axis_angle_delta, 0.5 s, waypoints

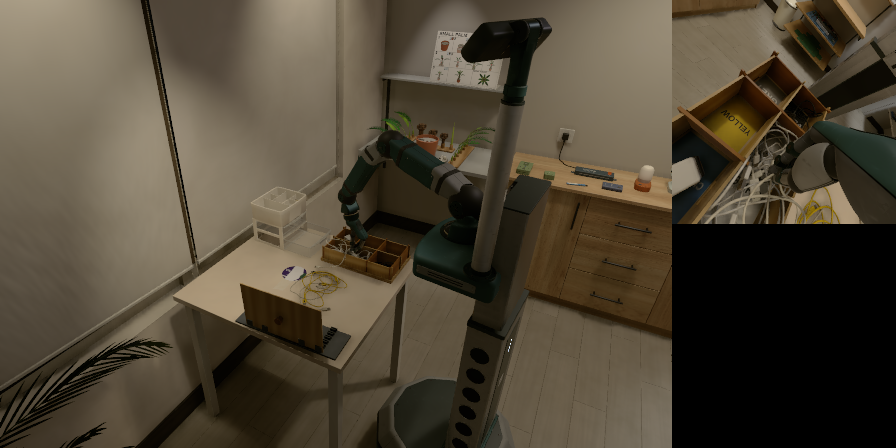R 557 -131 82, 35 9 -93, -94 0 -35, 0, tips 14 44 124, 24 48 125, 5 50 126. Base. Camera -329 1239 1151, 50 -70 -51, -82 -58 0

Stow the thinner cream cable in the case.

position: -0.5 -0.6 -2.9; rotation: 0.09 0.92 -0.38 11.7; thumb: 0.3 1.8 -0.8; index: -0.3 -0.7 -0.3; middle: 0.0 -1.0 -0.5
base: 0.0 0.0 0.0
